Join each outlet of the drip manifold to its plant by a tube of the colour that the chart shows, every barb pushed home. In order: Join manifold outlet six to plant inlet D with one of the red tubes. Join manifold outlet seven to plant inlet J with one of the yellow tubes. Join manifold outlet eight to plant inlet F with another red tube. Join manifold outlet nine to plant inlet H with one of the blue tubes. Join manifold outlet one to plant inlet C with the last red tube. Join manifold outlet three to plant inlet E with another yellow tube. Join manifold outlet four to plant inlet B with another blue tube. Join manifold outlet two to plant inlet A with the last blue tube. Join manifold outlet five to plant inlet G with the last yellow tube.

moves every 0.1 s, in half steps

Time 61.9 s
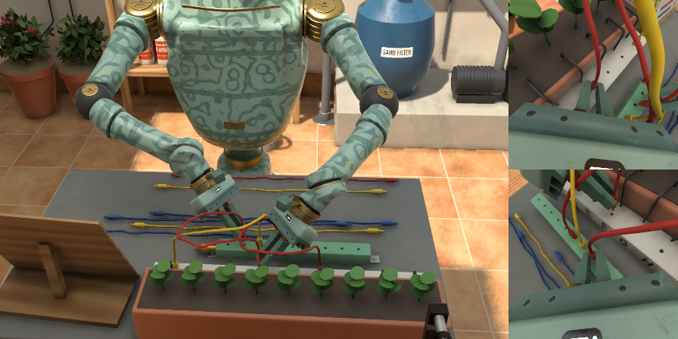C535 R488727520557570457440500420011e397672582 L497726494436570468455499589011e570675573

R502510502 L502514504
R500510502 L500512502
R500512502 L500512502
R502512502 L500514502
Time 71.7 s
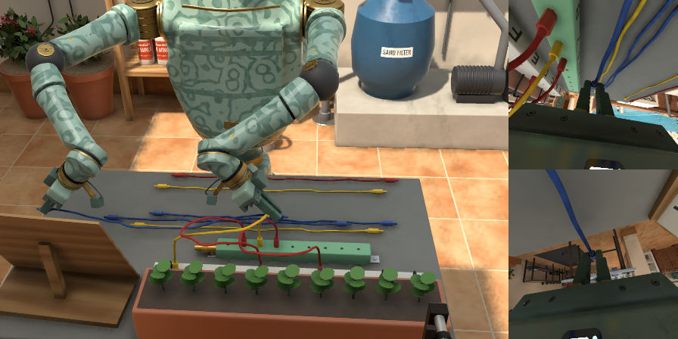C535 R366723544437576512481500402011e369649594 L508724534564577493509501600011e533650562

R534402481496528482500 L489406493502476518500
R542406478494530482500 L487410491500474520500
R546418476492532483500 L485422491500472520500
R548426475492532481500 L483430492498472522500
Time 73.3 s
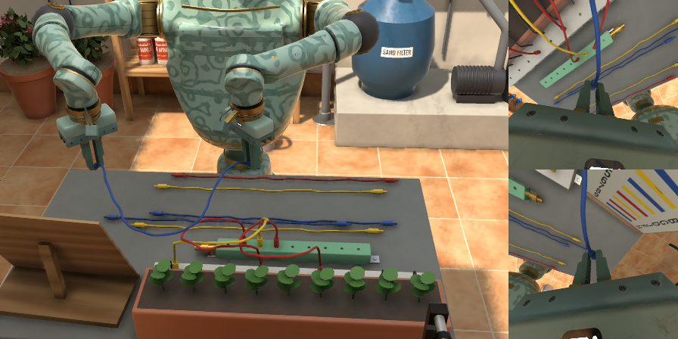C535 R412680524498600502418500443011e381624588 L493685528502600501436500577011e554625566

R570500475474512482500 L480502496480476522500
R570504475474510484500 L482508496480478522500
R572510473474506484500 L482512498478478520500
R574518473472504485500 L482516498476476520500
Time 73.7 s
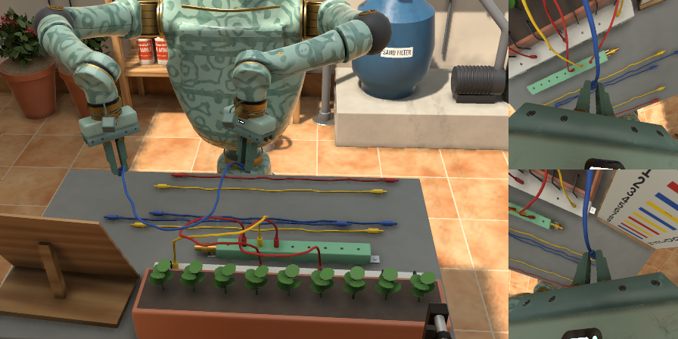C535 R427681518509598485414500449011e382626588 L489687526488598485424500565011e561626567

R572524473472500483500 L482522498476478518500
R570530473470498483500 L480528498476480518500
R572536471470494483500e505530489 L480536498474480519500
R569544469470492483500 L482540498472482519500
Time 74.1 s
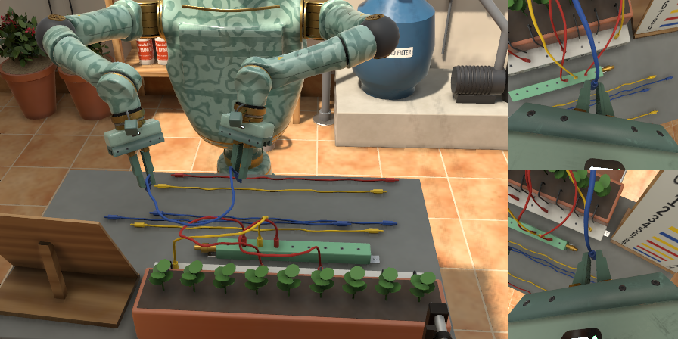C535 R441686512521592466414501449011e382631586 L485693526479592466415500552011e565630567

R569554469470490483500 L484548498469482517500
R565562470470488481500 L484556496469484515500
R563570468472486481500 L481564494471484515500
R559580466472484481500 L481570494471484513500
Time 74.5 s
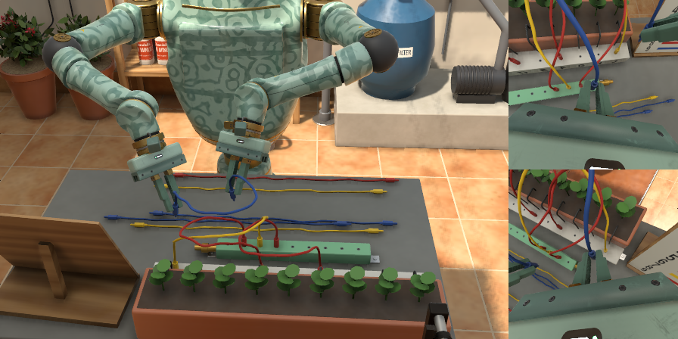C535 R455699506536580452419501442011e385643583 L482704525475580445409500541011e564639565

R553586467476486484500 L485576491475488510500
R545590470483490490500 L489578489481492508500
R534582475491496495500e543558488 L493572489488494503500
R522572482e541542490 L495564488
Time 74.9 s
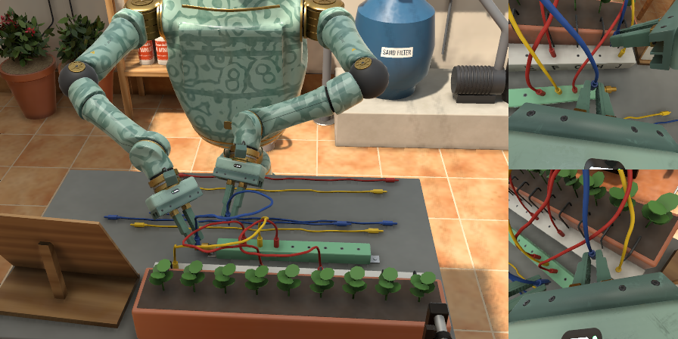C535 R465716499546571446423501436011e392658580 L479720522475570433406499535011e560654564

R511554489498500500500 L497550492
R504540496 L498536496
R500520500 L500518500
L500506500
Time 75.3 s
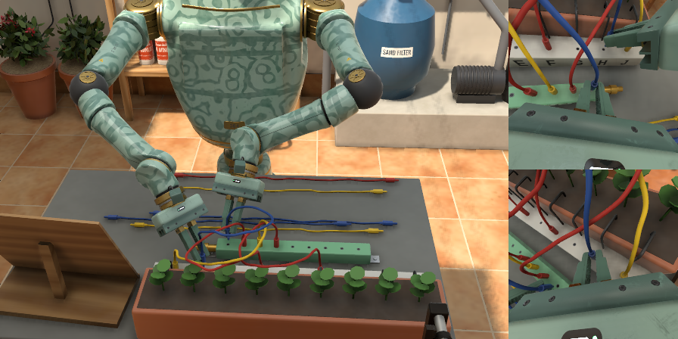C535 R467724497546570445423501436011e396663580 L478728521475570433406500534011e558660565

R500502502
hold
hold
hold
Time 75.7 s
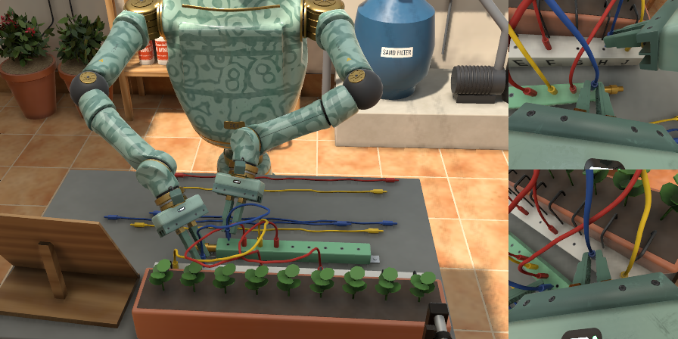C535 R467725497546570445423501436011e397663580 L478728521475570433406500534011e558660565

hold
hold
hold
hold
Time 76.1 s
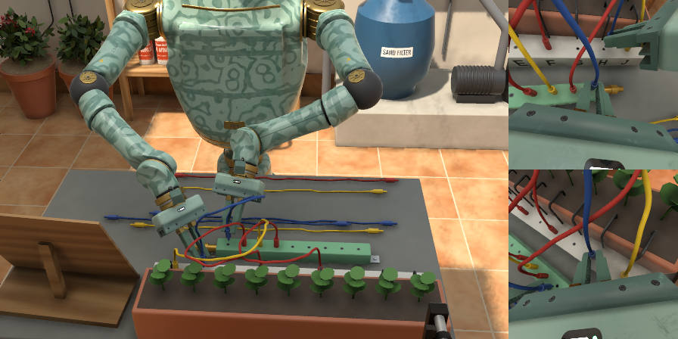C535 R467725497546570445423500436011e397663580 L478728521475570433406500534011e558660565

hold
hold
hold
hold
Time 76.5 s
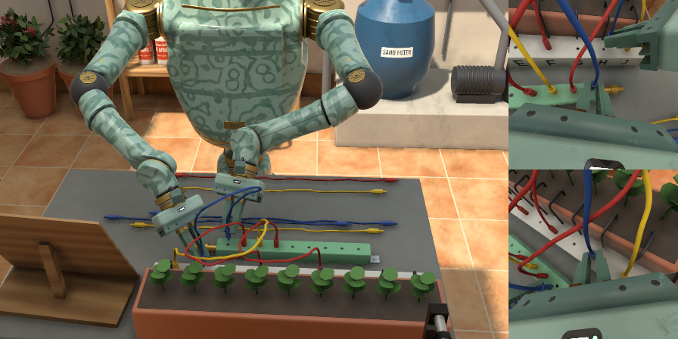C535 R467725497546570445423500436011e397663580 L478728521475570433406500534011e558660565

hold
hold
hold
R500502500 L498504500
R500506498 L496508498
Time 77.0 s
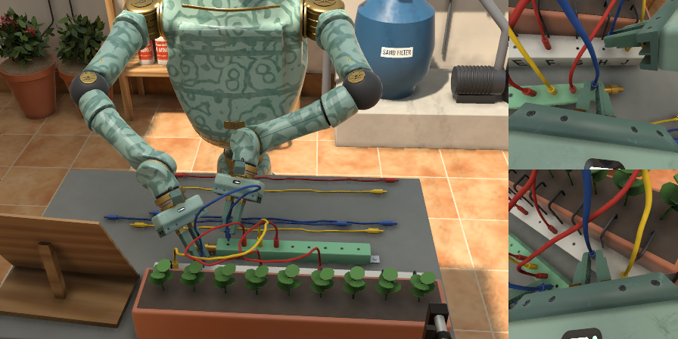C535 R467725497546570445423500436011e397664580 L478729521475570433406500534011e558660565

R500510498 L498512500
R500510500 L500512500
R500512502 L500514502
R502514502 L500514502
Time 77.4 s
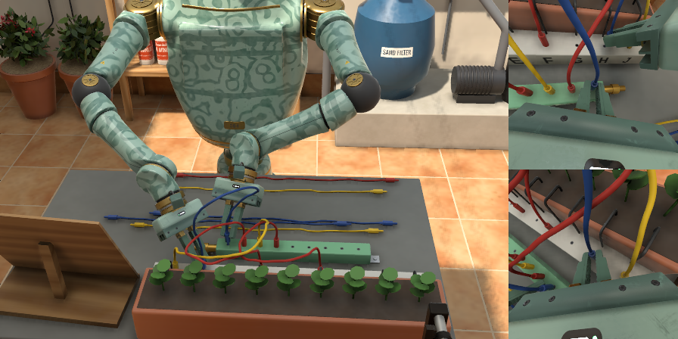C535 R467728497546570445423500436011e398665580 L478731521475570433406500535011e557662565

hold
hold
L500504500
hold
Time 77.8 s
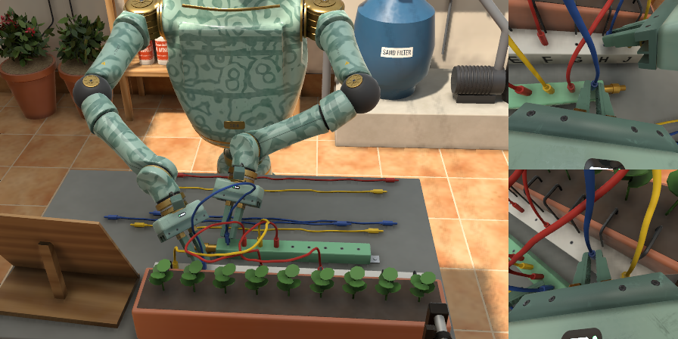C535 R467728497546570445423500436011e398666580 L478732521475569432406500535011e557663565

hold
hold
R500512502 L500512500e496500498
R500522502 L500520500
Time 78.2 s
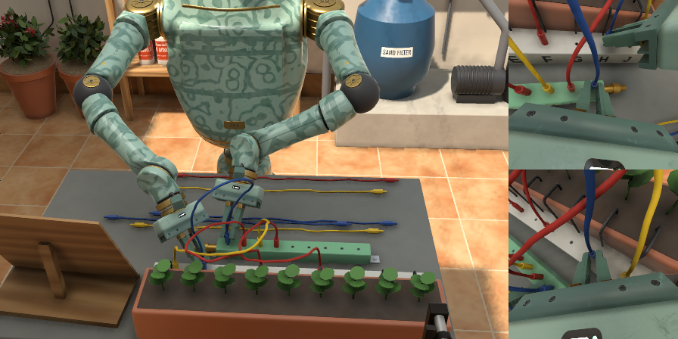C535 R467729497546570445423500436011e398666580 L478733521475569432406500535011e556663565

R500530502 L500526500
R500530502 L500530500
R500530502 L500530500
R500520502 L500520500
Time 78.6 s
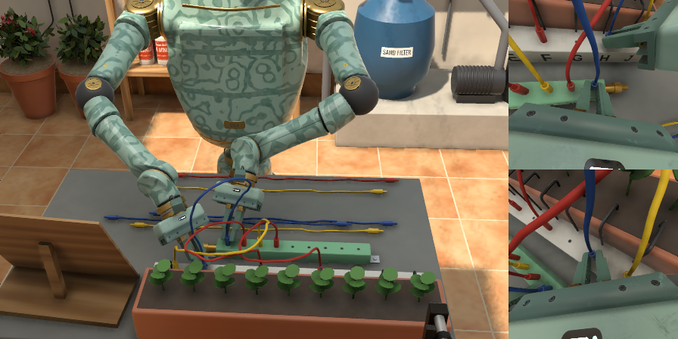C535 R467730497546569444423500436011e399668580 L478734521475568431406500534011e556665565

R498512502 L500512500
R498504502 L500504500
R498498502 L500498500
R500494502 L500494500
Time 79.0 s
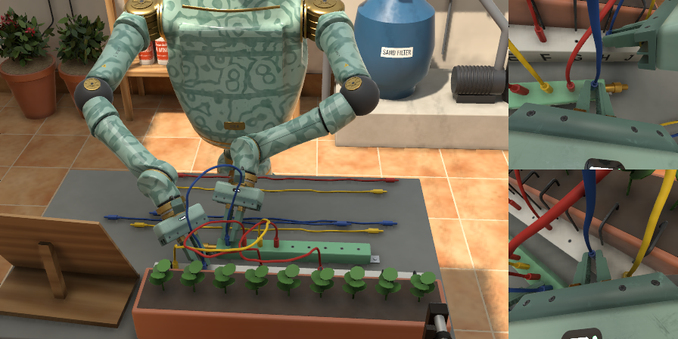C535 R467730497546570445423501436011e398668580 L478734521475570433406500535011e556664565

hold
hold
hold
hold
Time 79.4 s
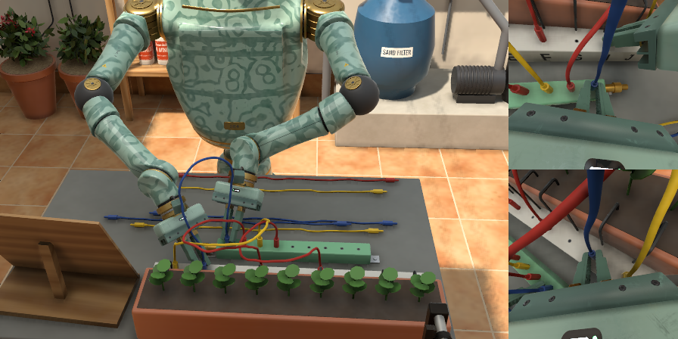C535 R467730496545571446423500436011e399667580 L478734521475570433406500534011e556663565

hold
hold
L500494502
hold
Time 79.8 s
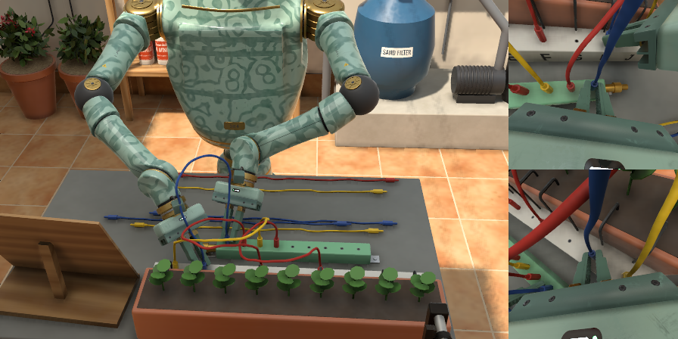C535 R467730496545571446423501436011e399667580 L478734521476570433406500534011e556663565

hold
hold
hold
hold
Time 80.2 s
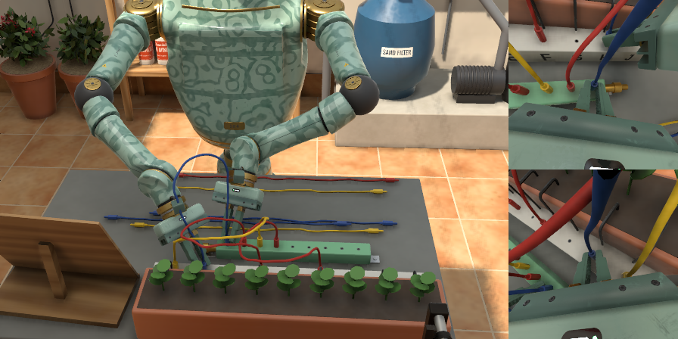C535 R467730496545571446423501436011e399667580 L478734521476570433406500535011e556663565

hold
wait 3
R500498502 L500498502500500500500
hold
R500498502500500500500
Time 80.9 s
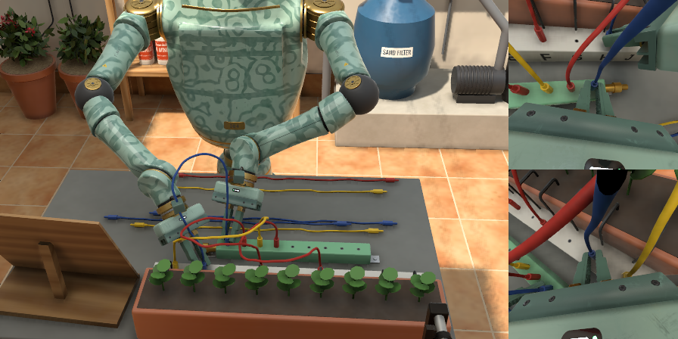C535 R467730496545570445423500436011e399667580 L478734521476571434406500534011e556663565

hold
hold
hold
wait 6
R500498502500500500513 L500498502500500500513
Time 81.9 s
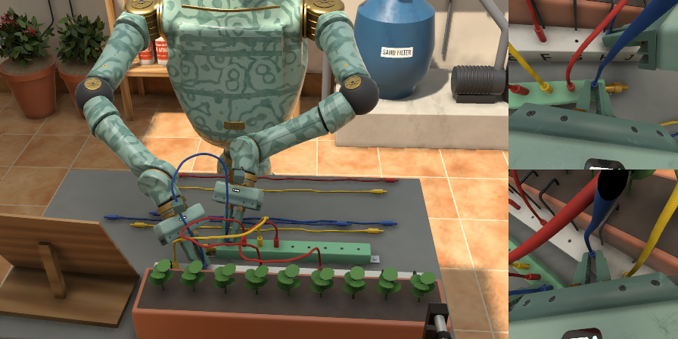C535 R467730496545571446423500436011e399667580 L478734521476570433406500534011e556663565

hold
hold
hold
hold
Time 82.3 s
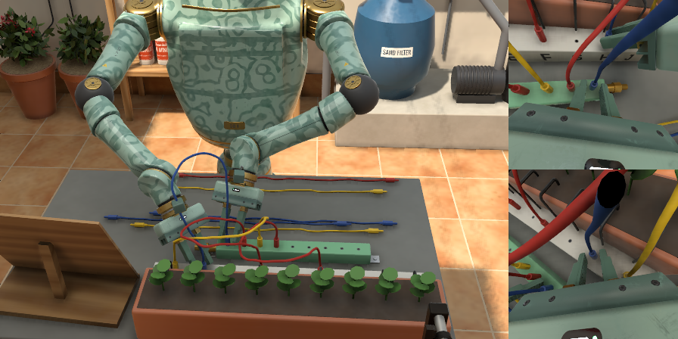C535 R467730497545571446423501436024e399667580 L478734521476570433406500534024e556663565

R495490507 L503492506
R487476515498500500500 L505482514498500500500
R477460528 L508472523
R468450539 L511466531
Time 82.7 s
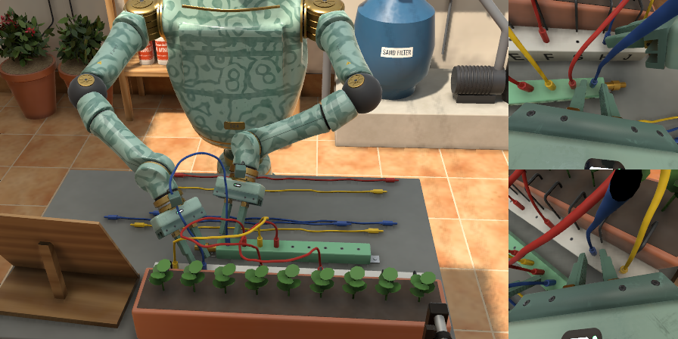C535 R465726500545570445423500436024e393665581 L479731523475570433406500535024e558662565

R460438546 L514456539
R457430554 L516450545e526472502
R455428556502498502500 L518452546502504498500e526464502
R455432555505496506500 L522460542505510491500
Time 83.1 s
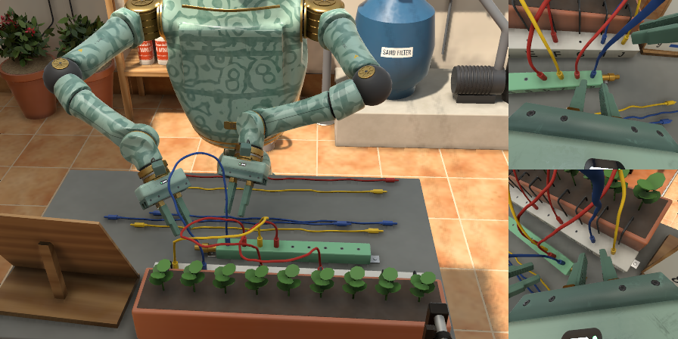C535 R456713510545570445423499436024e378656587 L482721532475570433407500536024e564657566

R457448552507492511500 L532468539510518483500
R459466552512488517500 L542472536514522479500
R459478552514484521500 L550476535516524476500
R457484554514484523500 L554480535516526476500
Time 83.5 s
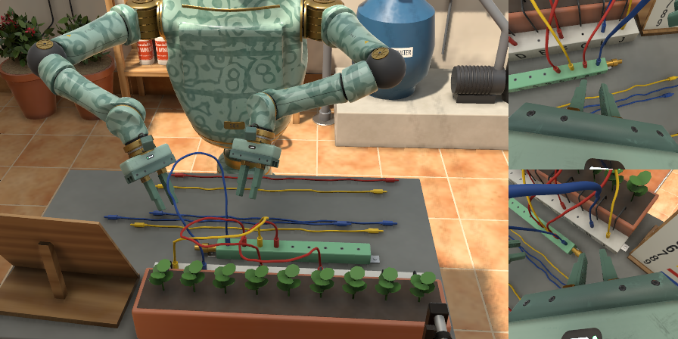C535 R447705521541578453428496431024e370647593 L490716540476579443413509549024e571647567

R453488557514484525500 L559482533516526476500
R451492559514484525500 L561484530516526476500
R451494559514482523500 L561486530516526474500
R451498559514482523500e480470524 L561488530516524474500
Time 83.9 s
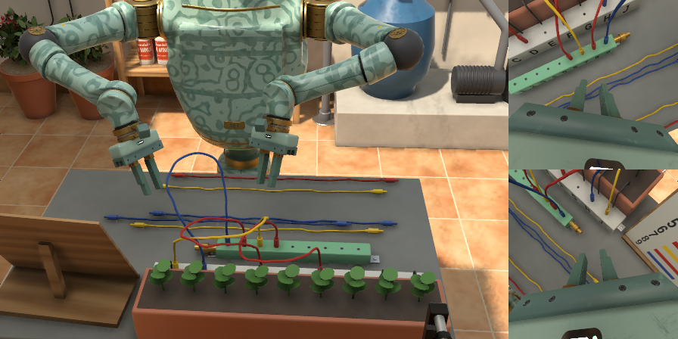C535 R437703532531588464437491423024e365642598 L502712546480588456426517566024e581638573

R449498559514484525500 L563490528516524476500
R449498559514484525500 L565490528516524476500
R450500561514484525500e491488515 L567490528516526476500e531468529
R448500561514484525500e484482524 L565490528516526474500e527468528
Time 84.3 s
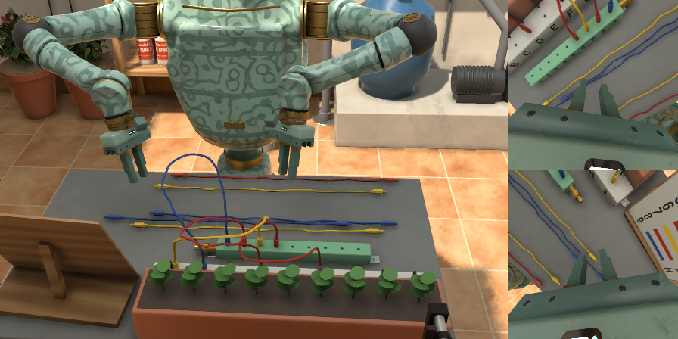C535 R426703544519595475448488415024e361637603 L515710552489594468442520579024e589632579

R448500561514484525500 L565490526516526474500e527476528
R450498561514482525500 L565490526516524474500e527484526
R450502561515482527500 L567492526516524474500e527486526
R449502559515484527500 L567492524516526474500
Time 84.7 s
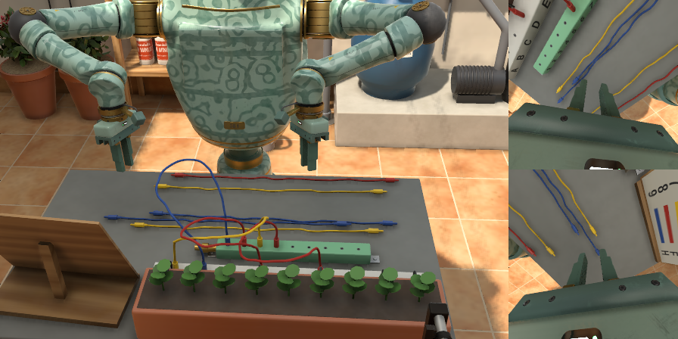C535 R416703557504599485461488409024e358633609 L529708557501598479461520590024e594628585

R449502559514484525500 L565494524516526476500
R449500559514484525500 L563492524516524476500e526506524
R449502559515484527500 L565492524516524474500e522510520
R451500557515484527500 L562492522516526474500
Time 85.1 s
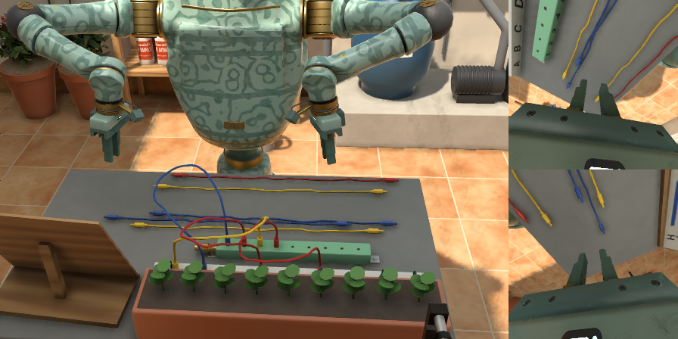C535 R405704569488599493473490404024e355632613 L542707562514598488481514597024e600629590

R453500555514484525500 L560492520516526474500
R455500553514484525500 L558492521516526474500e513512513
R462500546514484523500 L550494517514522477500
R469500537512486521500 L540496514512520481500
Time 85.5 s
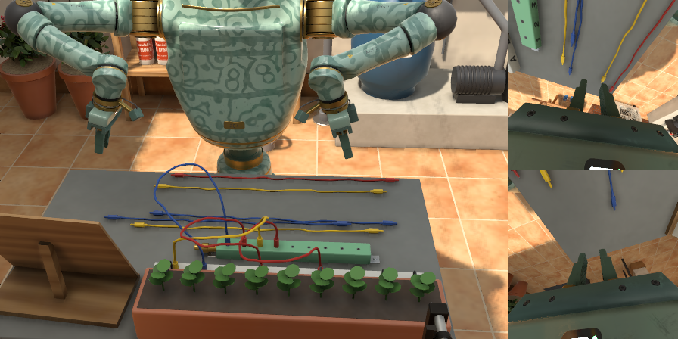C535 R396704579472596500485495401024e353630617 L553705566529596494500506600024e603631593

R476500524510490517500e500504498 L529496509509516485500
R483500516507494513500e498514496 L519496506507510487500
R493500509505496508500e500510496 L510498503503506492500e500506496
R498500504
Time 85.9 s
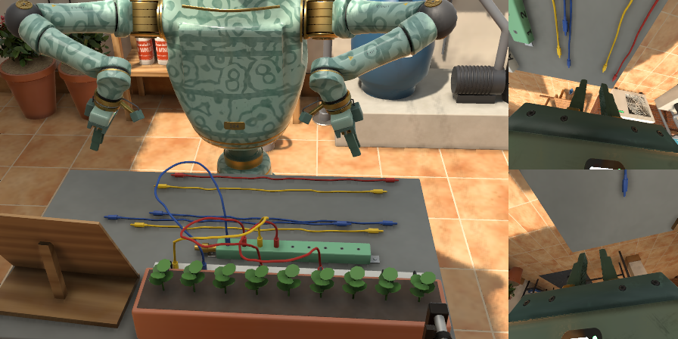C535 R393705583463593503491499400024e353632616 L558704567537593496509500600024e603631593

hold
hold
hold
B500504500
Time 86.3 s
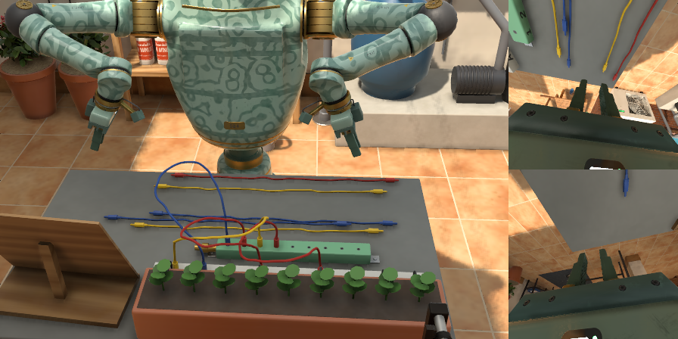C535 R393705583462593503491500400024e354632616 L558705568537593496510500600024e603631593

B500512500
B500523500
B500534500
B500543500
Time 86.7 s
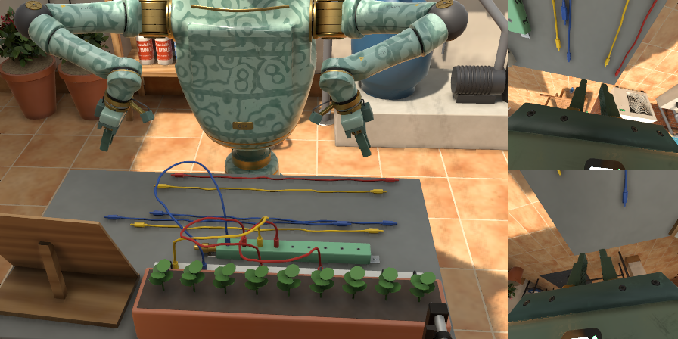C535 R401705582463593503491500400024e362632615 L566704567537593496510500600024e612631592

B500549500
B501553500
B501555500
B500553500
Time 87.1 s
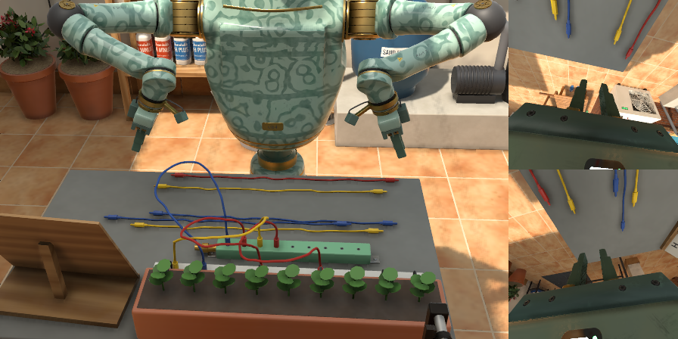C535 R423705580462593503491500400024e383632613 L588705564537593496510500600024e633631590

B500550500
B500543500
B500535500
B500523500
